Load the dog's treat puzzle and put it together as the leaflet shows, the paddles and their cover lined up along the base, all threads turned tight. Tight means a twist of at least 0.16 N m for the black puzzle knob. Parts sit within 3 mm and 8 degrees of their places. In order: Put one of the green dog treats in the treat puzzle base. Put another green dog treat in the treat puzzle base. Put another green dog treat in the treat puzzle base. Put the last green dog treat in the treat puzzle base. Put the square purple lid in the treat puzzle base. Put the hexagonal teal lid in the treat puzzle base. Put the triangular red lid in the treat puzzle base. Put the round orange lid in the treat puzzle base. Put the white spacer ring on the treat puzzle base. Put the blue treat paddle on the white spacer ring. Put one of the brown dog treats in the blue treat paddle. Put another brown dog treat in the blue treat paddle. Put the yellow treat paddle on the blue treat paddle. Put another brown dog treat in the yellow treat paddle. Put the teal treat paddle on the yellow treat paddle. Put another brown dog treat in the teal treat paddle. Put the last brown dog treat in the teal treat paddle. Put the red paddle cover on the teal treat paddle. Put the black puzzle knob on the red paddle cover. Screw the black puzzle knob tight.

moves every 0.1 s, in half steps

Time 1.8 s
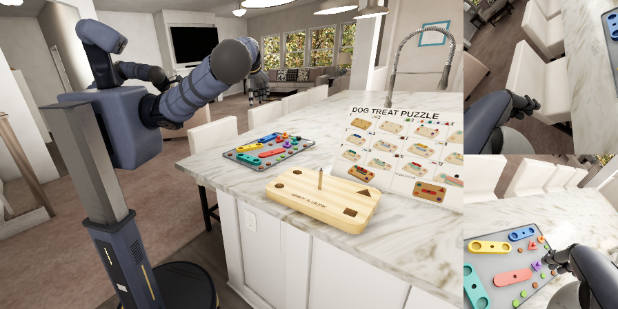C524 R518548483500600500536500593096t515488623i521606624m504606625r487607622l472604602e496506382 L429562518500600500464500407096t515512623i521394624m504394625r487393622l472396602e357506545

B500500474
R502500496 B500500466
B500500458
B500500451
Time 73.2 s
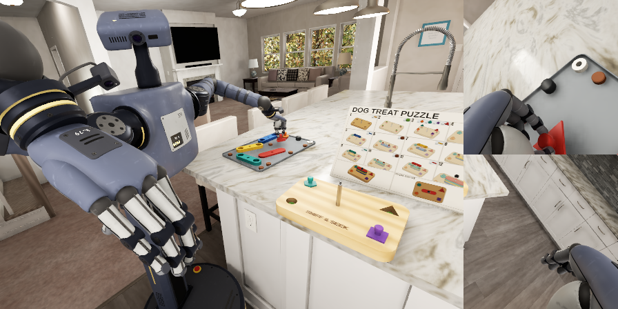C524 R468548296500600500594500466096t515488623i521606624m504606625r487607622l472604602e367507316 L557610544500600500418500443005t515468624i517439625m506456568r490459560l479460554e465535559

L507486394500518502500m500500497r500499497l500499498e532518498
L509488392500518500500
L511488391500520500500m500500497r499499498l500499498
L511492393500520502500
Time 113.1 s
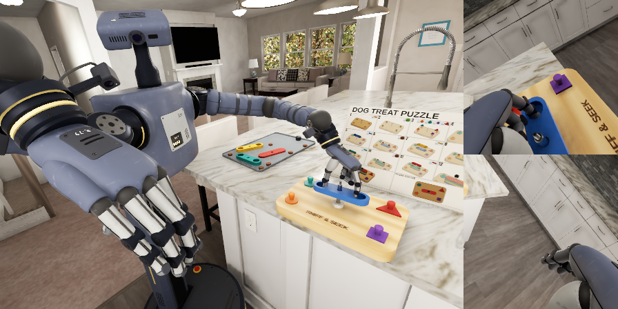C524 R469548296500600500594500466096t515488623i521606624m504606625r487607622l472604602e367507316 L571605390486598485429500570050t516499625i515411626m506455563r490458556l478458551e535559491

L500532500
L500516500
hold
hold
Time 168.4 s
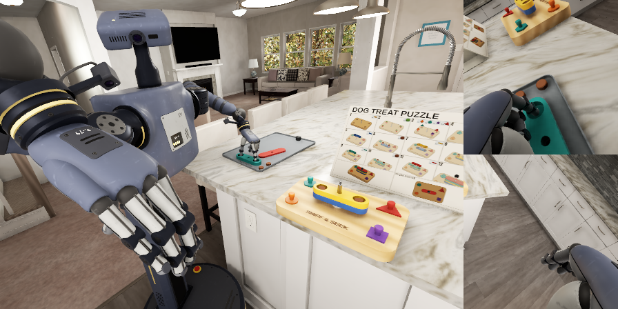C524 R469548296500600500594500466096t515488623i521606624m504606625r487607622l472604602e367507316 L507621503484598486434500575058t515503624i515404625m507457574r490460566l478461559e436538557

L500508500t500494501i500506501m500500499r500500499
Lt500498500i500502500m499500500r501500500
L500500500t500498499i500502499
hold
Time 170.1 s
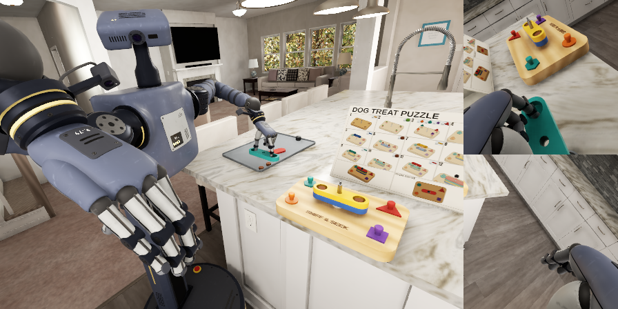C524 R469548296500600500594500466096t515488623i521606624m504606625r487607622l472604602e367507316 L525602471484598486433500574049t515497625i515410625m507456565r490459558l479460553e470539558

L552468411498498500500
L552470411m500499498r499499499l500499498
L552470411500496500500
L550472409e610506443
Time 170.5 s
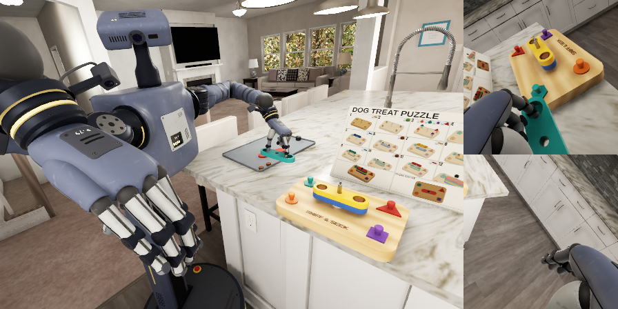C524 R469548296500600500594500466096t515488623i521606624m504606625r487607622l472604602e367507316 L536596452484598486432499573049t515497625i515410625m507456563r490458557l478459551e495543550

L552474409500498498500r500499499e603496435
L552474409
L552476411
L552476411498498500500
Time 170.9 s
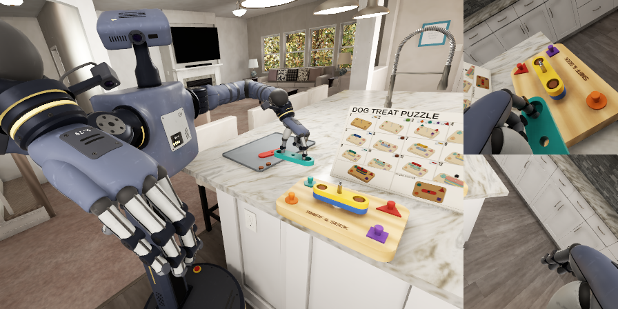C524 R469548296500600500594500466096t515488623i521606624m504606625r487607622l472604602e367507316 L548590432485598486431499573049t515497625i515410625m507455563r490457556l478458551e516542534

L552478409
L552480409500498498500
L552484409500498498500
L552488409e548492409
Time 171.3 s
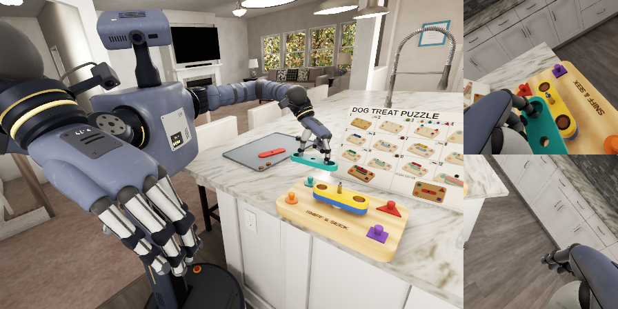C524 R469548296500600500594500466096t515488623i521606624m504606625r487607622l472604602e367507316 L559586412484598486430499572049t515497625i515410625m507455563r490457556l478458551e530541515

L550490411500498498500e538490408
L545498421e530496418
L538508434e521504431
L527516458498498498500
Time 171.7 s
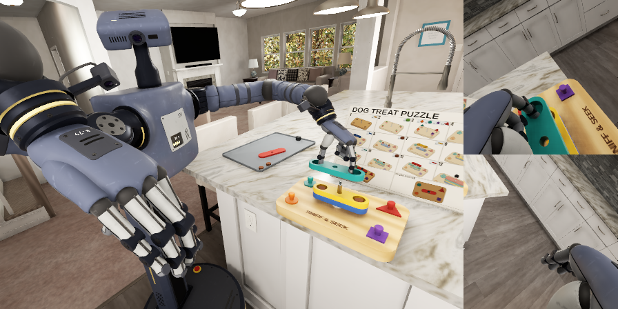C524 R469548295500600500594500466096t515488623i521606624m504606625r487607622l472604602e367507316 L569586394485598486430499571049t515497625i515410625m507455563r490457556l478458551e536541496

L515520479
L506514494
L502504500
hold
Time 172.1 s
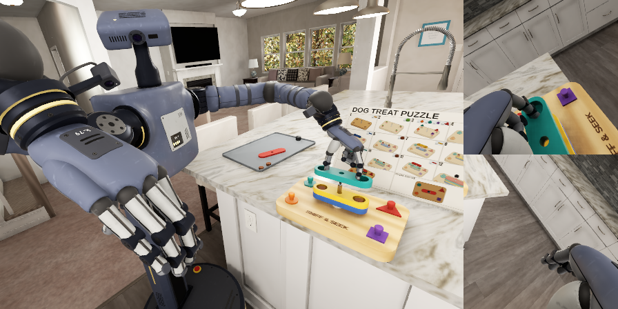C524 R469548296500600500594500466096t515488623i521606624m504606625r487607622l472604602e367507316 L571589391486598485429500571049t515497625i515410625m507455563r490457556l478458551e537542493

hold
L500510498
L500520498
L500524498
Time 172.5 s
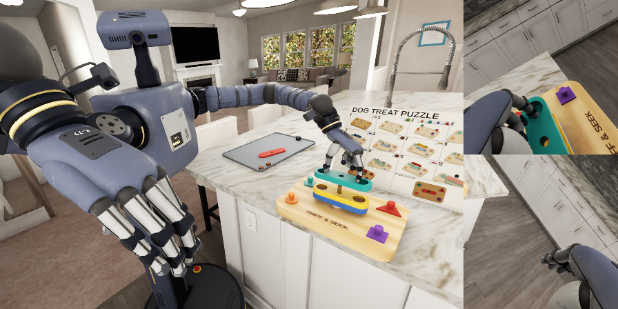C524 R469548296500600500594500466096t515488623i521606624m504606625r487607622l472604602e367507316 L571591391486598485429500571049t515497625i515410625m507455563r490457556l478458551e537543492

L500526500
L500528500
L498530500
L500530500
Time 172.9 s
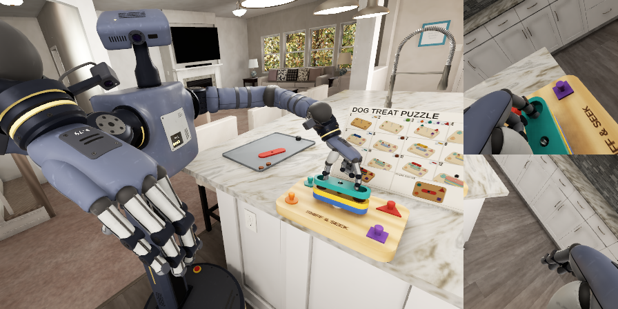C524 R469548296500600500594500466096t515488623i521606624m504606625r487607622l472604602e367507316 L571598390486598485429500571049t515498625i515410625m507455563r490457556l478458551e537546492

L500526500
L500516500
hold
hold
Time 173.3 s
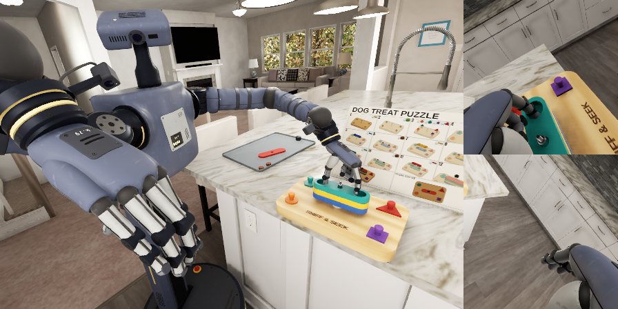C524 R469548296500600500594500466096t515488623i521606624m504606625r487607622l472604602e367507316 L571601390486598485429500571049t515498625i515410625m507455563r490457556l478458551e537548492

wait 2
L500500500
L500502500t500484500i501515500
Lt500495500i501505500
L500498500t500501500i500499500
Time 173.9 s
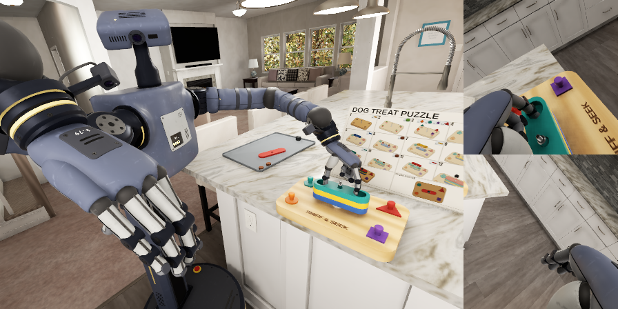C524 R469548296500600500594500466096t515488623i521606624m504606625r487607622l472604602e367507316 L571601390486598485429500571050t515498625i515410625m507455563r490457556l478458551e537548492

Lt500502500i500498500
L500494500t500503500i499497500
L500480502t500504500i500496500
L498468504t500506500i500493500m500501505r500500503l500501504e502476502
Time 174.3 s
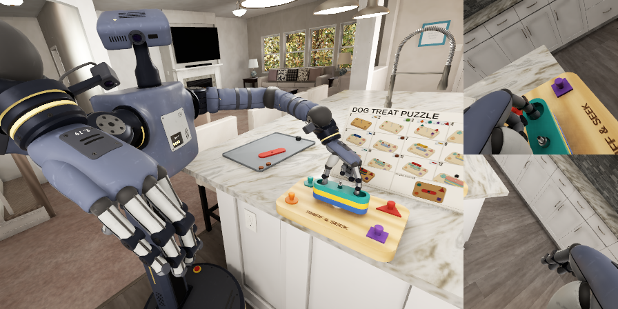C524 R469548296500600500594500466096t515488623i521606624m504606625r487607622l472604602e367507316 L571599390486598485429501571056t514502624i514406625m507455563r490457556l478458551e537548492

L493466516502492500500t500503500m500500506r500501504l500501503e499474512
L486472529502484500500m500499507r500502507l501502506e494480530
L479482549502476498500m500500506r500501504l500501503
L472492564502470498500t501500500m500501505r500499504
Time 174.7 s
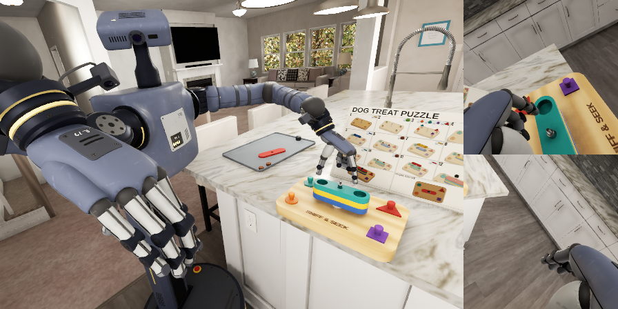C524 R469548295500600500594500466096t515488623i521606624m504606625r487607622l472604602e367507316 L568593397488598485422500562061t514505625i515401625m507455570r490459562l478460556e536543498

L467498572504466498500r500500502l500500502
L465504576506462498500t500496500i500504500m500500502r500501503l501501503
L465508576506462498500t500488500i500512500
L465510574504462498500l501500502
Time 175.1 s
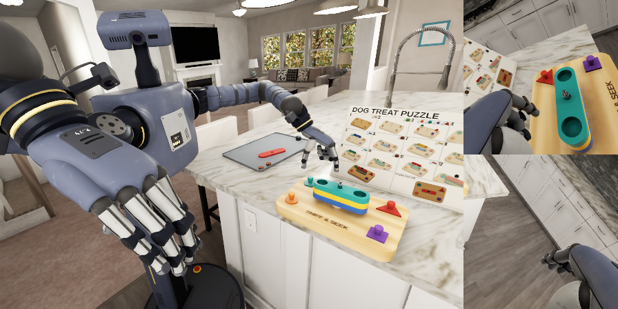C524 R469548296500600500594500466096t515488623i521606624m504606625r487607622l472604602e367507316 L561593413494599485408501539054t515500625i515406626m507456574r490460565l479461559e531542511

L467510576506462500500t500490500i500511500r500500501
L467512576506462500500t500490500i500512500e479498539
L467514576506462500500t500489500i500512500e479498537
L465516576506462500500t500490500i500512500e480500533
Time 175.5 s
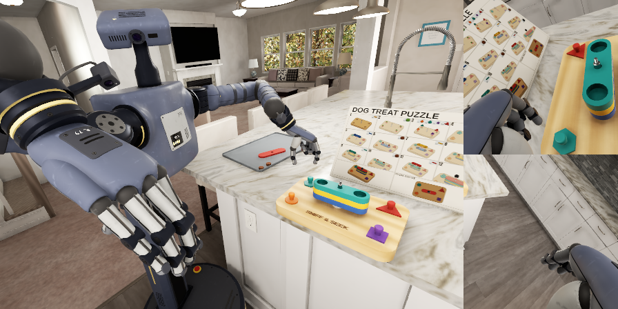C524 R469548296500600500594500466096t515488623i521606624m504606625r487607622l472604602e367506316 L554596429499599487401501511033t515487625i515421625m507456574r490460566l479461560e527543520

L465516576508462503500t500491500i500505500
L467516574508462503500t500492500i500506500
L467518576506462502500t500500499i501504499
L467520576506462502500t501493498i502512498m500500498r500500498l500500498
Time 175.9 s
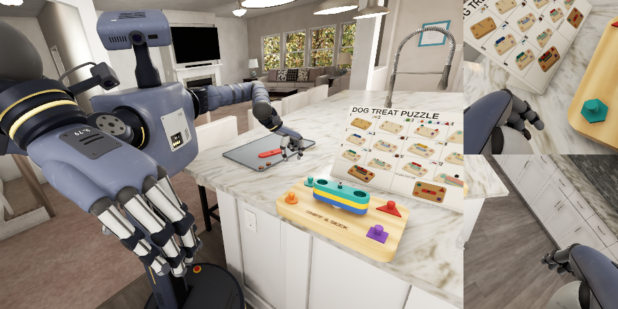C524 R469548296500600500594500466096t515488623i521606624m504606625r487607622l472604602e367507316 L547599446502600490402500482020t515478625i515429625m507456574r490460566l479461560e522544527

L467518576508462503500t500498500i500502500m499500500r500500499l500500499
L467520576508462503500t501490499i501507499m500500499r500500498l500500499
L467520576506462504500t500500501i499496501m500500501r500500501l500500501
L467522574506462504500m500500501
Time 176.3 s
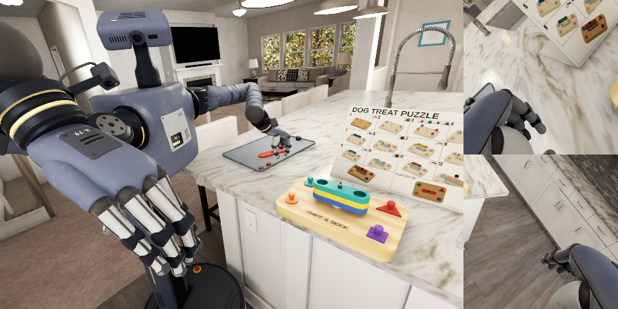C524 R469548296500600500594500466096t515488623i521606624m504606625r487607622l472604602e367507316 L540603463503600495411500455011t516472624i516435624m506456573r490460565l479461559e516546534

L467522574506462504500
L467522574506462504500e468496532
L471522568504466504500
L478522559504470502500
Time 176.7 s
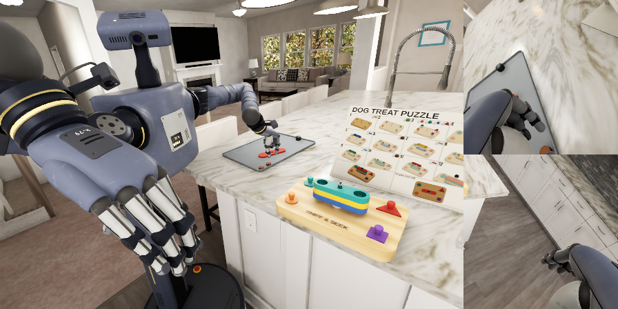C524 R469548296500600500594500466096t515488623i521606624m504606625r487607622l472604602e367507316 L533608479501600498427500432016t515475624i515431625m506456574r490460566l479461559e508546541

L481522543504478502500
L486518529502486502500t500501500
L493510516
L498502504500498500500
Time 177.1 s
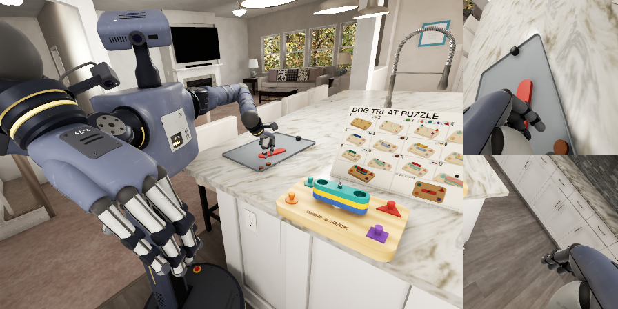C524 R469548296500600500594500466096t515488623i521606624m504606625r487607622l472604602e367507316 L530611486500600500435500424016t515475624i515431625m506456574r490460566l479461559e504547544

hold
hold
L500514500
L500528500
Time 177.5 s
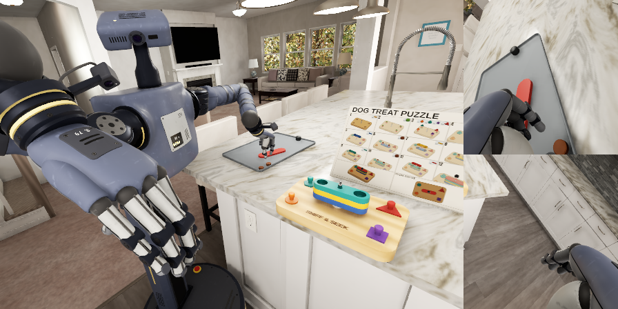C524 R469548296500600500594500466096t515488623i521606624m504606625r487607622l472604602e367507316 L530612486500600500435500424017t515476624i515431625m506456574r490460566l479461559e504547544

L500538500
L500540500
L500534500
L500524500t500495500i500504500
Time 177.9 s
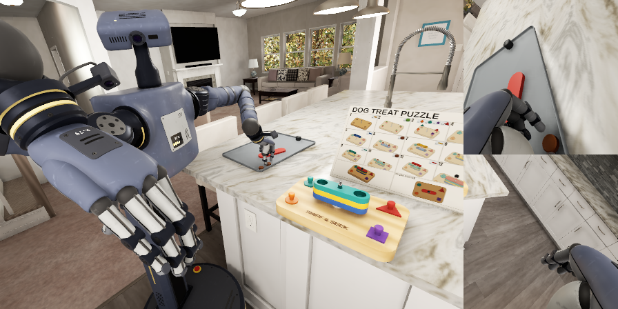C524 R469548296500600500594500466096t515488623i521606624m504606625r487607622l472604602e367507316 L530621486500600500435500424017t515476624i515431625m506456574r490460566l479461559e506550542

L500514500
Lt500495500i500505500
Lt500495500i500505500
L500500500t499500500i500503500
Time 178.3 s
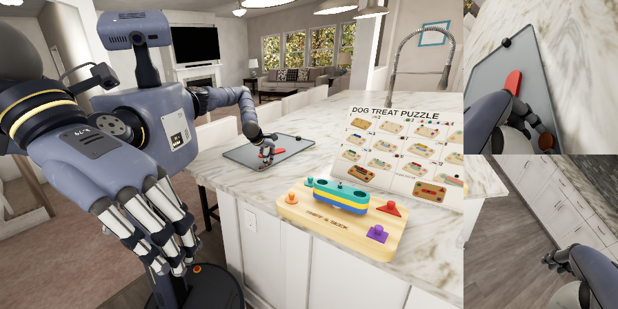C524 R469548296500600500594500466096t515488623i521606624m504606625r487607622l472604602e367507316 L530622486500600500435500424010t515471625i515435626m506456574r490460566l479461559e506550542

Lt500497499i500504499m500500499r500500499l500500499
Lm500500497r500500498l500500498
L500498500t501494499i501505499r500500497
L500488498m500500497l501499498
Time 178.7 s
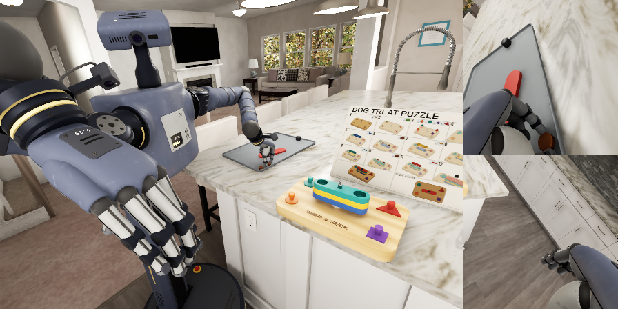C524 R469548296500600500594500466096t515488623i521606624m504606625r487607622l472604602e367507316 L530622485500600500435500424010t515471624i515436626m506456572r490460564l478461558e506550542

L503474492m500500498r500499498l501499498
L510466475500504500500m500500498
L517462453500508500500
L527458430502512500500e562494446
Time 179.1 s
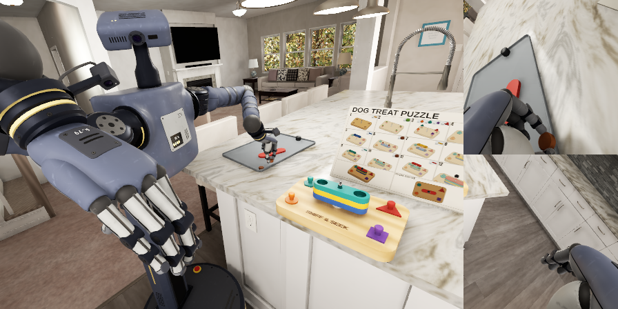C524 R468548296500600500594500466096t515488623i521606624m504606625r487607622l472604602e367507316 L533614478500600500432500426009t515471625i516436626m506456570r490459562l479460556e510550539

L532458412502516500500
L535460402500518500500
L535464398500518502500e568480414
L537466398500518500500e564454408
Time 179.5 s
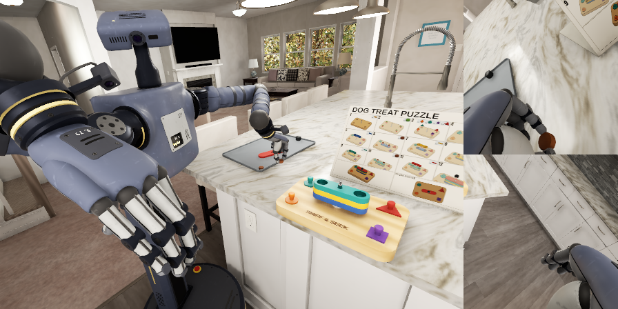C524 R469548296500600500594500466096t515488623i521606624m504606625r487607622l472604602e367507316 L540606457500600500423500436009t515471625i516436626m506456570r490459562l479460556e525547522

Re500504498 L537468398498518500500e552438407
L537470398498518500500e540430404
Re500494500 L537470398500518500500e532438406
L537472398500518500500e524462411
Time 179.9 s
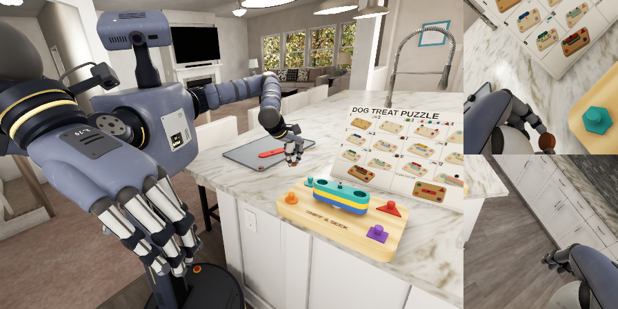C524 R469548295500600500594500466096t515488623i521606624m504606625r487607622l472604602e367507316 L548599434500600501415500447009t515471625i516436626m506456570r490459562l479460556e535534501

L537476398498518500500e518480417
L539478398498520500500
L539478398500520498500
L534484406500516498500
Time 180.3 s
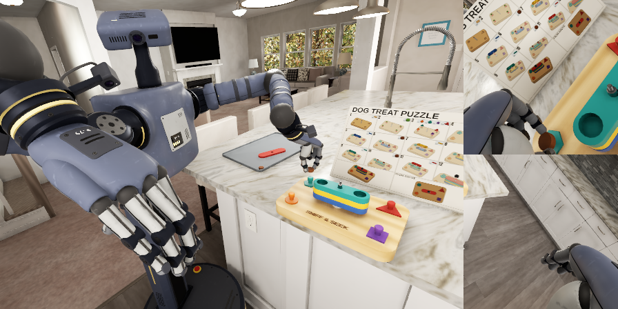C524 R469548296500600500594500466096t515488623i521606624m504606625r487607622l472604602e367507316 L556595412500600501409500459009t515471625i516436626m506456570r490459562l479460556e538530482

L529490420498514500500
L522498441498512500500
L515504461498508498500e498498466
L507504482e499498484
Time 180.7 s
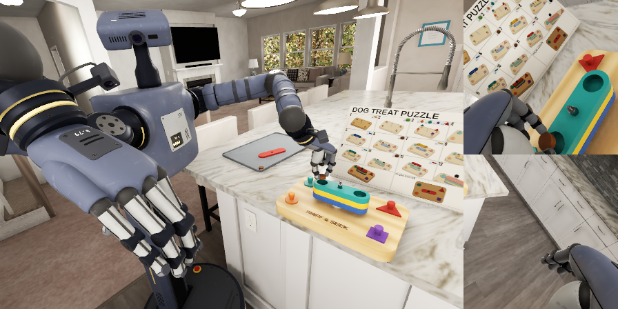C524 R469548296500600500594500466096t515488623i521606624m504606625r487607622l472604602e367507316 L561594400500600500406500466009t515471625i516436626m506456570r490459562l479460556e538530471

L502500496
hold
hold
L500510502
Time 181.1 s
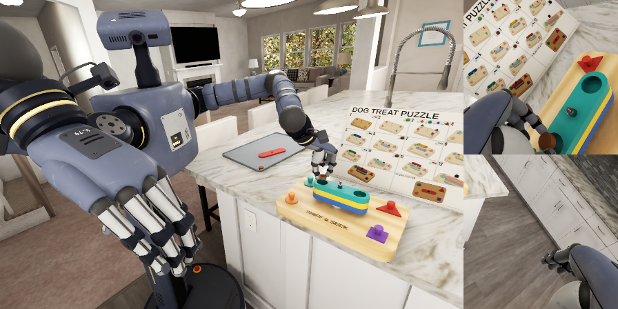C524 R469548296500600500594500466096t515488623i521606624m504606625r487607622l472604602e367507316 L561595400500600500406500466009t515471625i516436626m506456570r490459562l479460556e538530471

L500520502t501496499i500504499r500500499
L502518502t500499500i500501500r500500499
Lt500501500i500499500r500500501
L500502500t500502500i500498500r500500501
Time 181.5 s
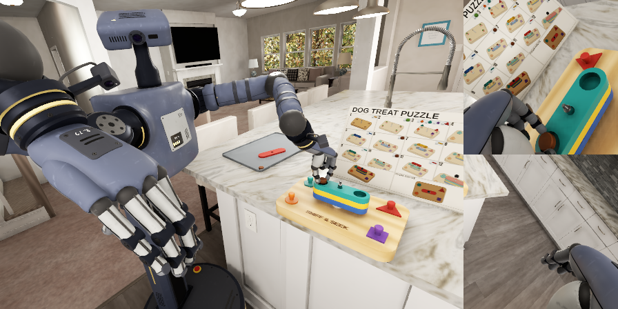C524 R469548296500600500594500466096t515488623i521606624m504606625r487607622l472604602e367507316 L561597400500600500406500466011t515472625i516435626m506456570r490459562l479460556e538532471

Lt500503500i500497500
Lt500504500i500495500
Lt500504500m500500502r500500501l500500502
Lr500500502l500501502
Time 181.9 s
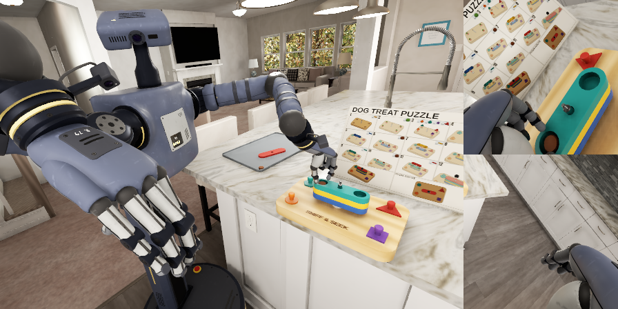C524 R469548296500600500594500466096t515488623i521606624m504606625r487607622l472604602e367507316 L561598400500600500406500466018t515476625i516430626m506456570r490459563l479460557e538532471

Lm500500502l500501503
L500498502i499500499m500500502r500500502
L502484504m500500502
L503470510500504500500t500499500i499501500m500500502r500501501
L510462529500512498500i500501500m500500502
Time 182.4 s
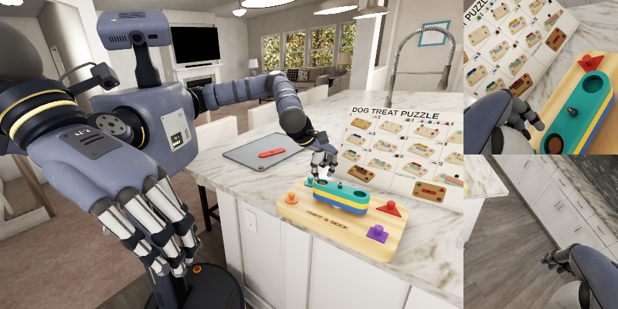C524 R469548295500600500594500466096t515488623i521606624m504606625r487607622l472604602e367507316 L561594401500600500406500467018t515476625i515430625m506456573r490459565l479461559e538531472

L519460549502522496500
L523468570502528494500e490472592
L525478580500534494500
L521486582500536494500
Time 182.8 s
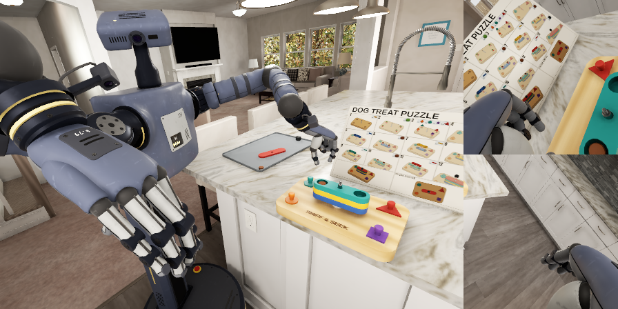C524 R469548296500600500594500466096t515488623i521606624m504606625r487607622l472604602e367507316 L566588415504600501401505487017t515476625i515430625m506456574r490460566l479461559e536526491

L517490579500536494500
L509496575501536492500
L503500572499536492500e455512603
L499502568498538494500e447512601
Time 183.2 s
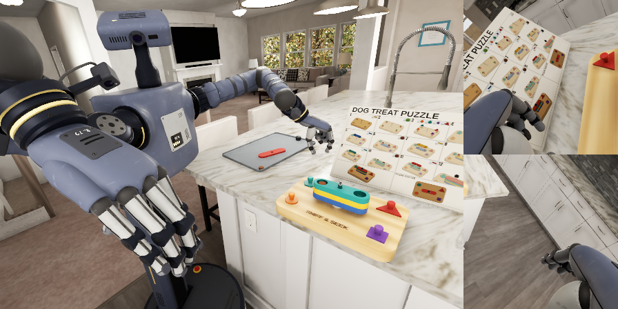C524 R469548296500600500594500466096t515488623i521606624m504606625r487607622l472604602e367507316 L569586431510599499402510514017t515476625i515430625m506456574r490460566l479461559e528528515

L494504566498538494500
L488506563499536492500
L484508561496536494500
L478510557496536494500
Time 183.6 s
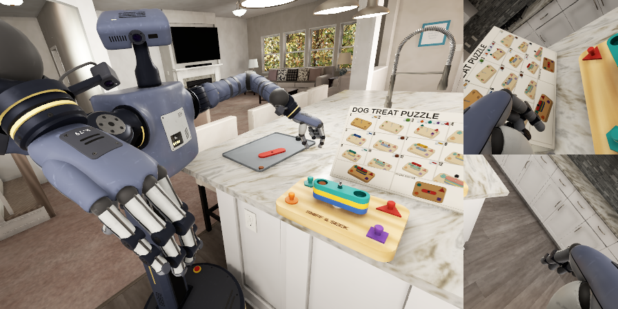C524 R469548296500600500594500466096t515488623i521606624m504606625r487607622l472604602e367507316 L567588445514599494410515541017t515476625i515430625m506456574r490460566l479461559e514533535

L472512554496536494500
L466512552496536496500
L461514549494536496500
L455516545494538496500
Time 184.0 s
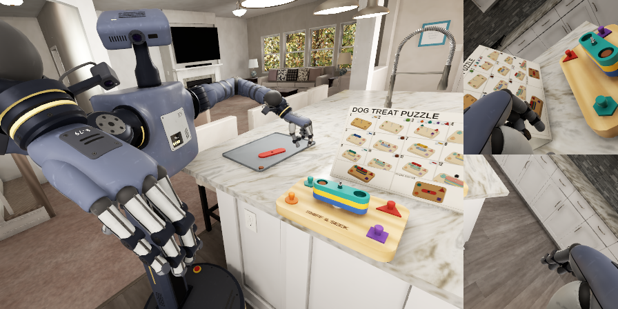C524 R469548296500600500594500466096t515488623i521606624m504606625r487607622l472604602e367507316 L560590456516598487425521563017t515476625i515430625m506456574r490460566l479461559e497539549

L451518541494538496500
L445520538494536496500
L441522536494536496500
L436522532494538496500e427526519
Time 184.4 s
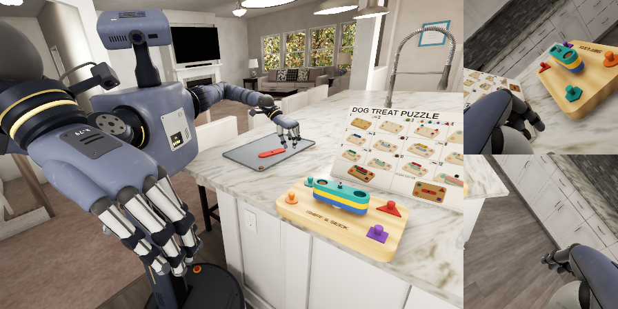C524 R469548296500600500594500466096t515488623i521606624m504606625r487607622l472604602e367507316 L548594464514596478446526580017t515476625i515430625m506456574r490460566l479461559e480544556

L430526529494538496500
L424530525494538498500
L420534523494538498500
L425536517494534498500e444526502
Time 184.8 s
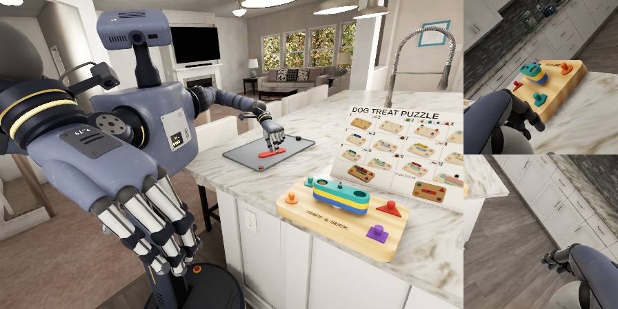C524 R469548296500600500594500466096t515488623i521606624m504606625r487607622l472604602e367507316 L532601470511595470470532590017t515476625i515430625m506456574r490460566l479461559e464550559

L435538512496528500500e458526499
L455536507498520502500
L476530504498512502500
L490518501
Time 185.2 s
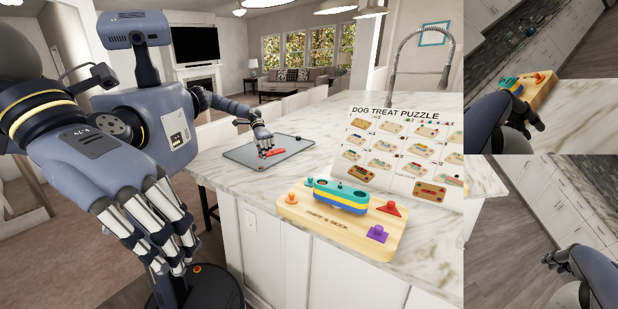C524 R468548296500600500594500466096t515488623i521606624m504606625r487607622l472604602e367507316 L522608471506594466484535592017t515476625i515430625m506456574r490460566l479461559e458554559

hold
hold
hold
L500512500e510490501
